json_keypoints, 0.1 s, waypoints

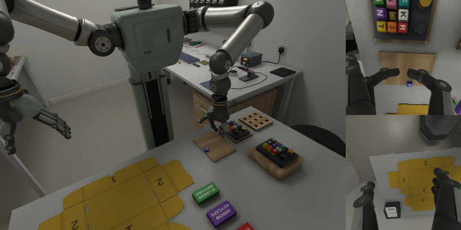R 421 -525 262, 0 0 -100, 0 100 0, 126, tips 0 -75 145, 23 74 147, 0 74 147, -23 74 147. L 492 79 48, 0 0 -100, 100 -2 0, 14, tips 0 16 129, 23 -99 132, 0 -15 131, -23 -101 130. Base. Camera 998 -339 603, -76 33 -56, 46 88 -10
{"right": {"points": [420.6, -525.4, 382.2, 420.6, -598.4, 262.1, 420.5, -452.3, 262.2], "thumb": [0.0, -75.3, 145.1], "index": [23.0, 73.6, 146.7], "middle": [0.0, 73.6, 146.7], "ring": [-23.0, 73.6, 146.7]}, "left": {"points": [492.2, 79.0, 168.0, 509.0, 78.8, 48.0, 475.4, 79.3, 48.0], "thumb": [0.0, 16.4, 129.0], "index": [23.0, -99.2, 132.3], "middle": [0.0, -14.9, 130.6], "ring": [-23.0, -100.6, 130.4]}, "base": [0.0, 0.0, 0.000]}

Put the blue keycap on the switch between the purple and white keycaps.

{"right": {"points": [419.6, -525.0, 382.8, 419.7, -598.0, 262.8, 419.6, -451.9, 262.8]}, "left": {"points": [499.4, 54.4, 165.6, 517.1, 53.7, 45.7, 483.4, 53.1, 45.5], "thumb": [0.0, 16.2, 129.1], "index": [23.0, -102.1, 129.6], "middle": [0.0, -14.5, 130.5], "ring": [-23.0, -101.5, 129.6]}, "base": [-0.1, -0.1, -0.001]}
